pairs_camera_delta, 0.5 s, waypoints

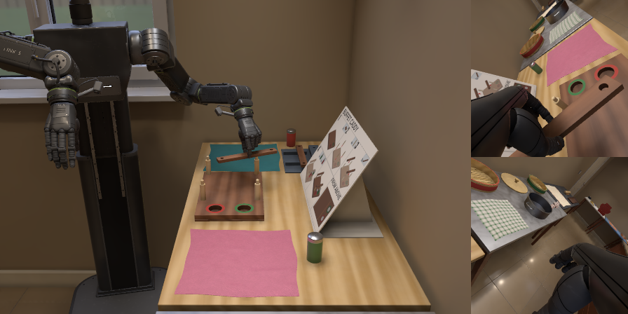R -366 -4 1010, 2 92 38, 18 37 -91, 81, tips 13 -10 103, 18 89 104, 3 90 105, -11 90 102, -24 88 86. L 39 -12 1492, 4 93 37, -35 -33 88, 11, tips 13 -23 104, 13 -57 105, 6 -37 53, -8 -35 47, -19 -35 43. Base. Camera 700, -2 -92 -38

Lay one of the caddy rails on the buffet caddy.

R: position x=-1 y=+0 z=+0 rotation rx=+0.0 ry=+0.0 rz=-0.1 | L: position x=-56 y=+48 z=-75 rotation rx=-0.2 ry=+18.5 rz=+7.8 grip=-11 thumb thumb_x=+1 thumb_y=-12 thumb_z=-3 index index_x=+2 index_y=+13 index_z=-4 middle middle_x=+0 middle_y=+0 middle_z=+0 ring ring_x=+0 ring_y=+0 ring_z=+0 little little_x=+1 little_y=+1 little_z=+1 | base forward=+0 left=+0 turn_left=-0.1
